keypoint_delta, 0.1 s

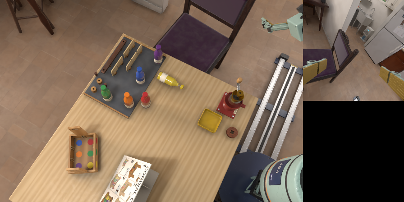R 601 959 784, -7 59 81, 85 -38 36, 176. Base. Camera 1276, 0 94 33, 100 0 0

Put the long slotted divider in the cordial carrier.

R492489499534487511461513488 B500500500
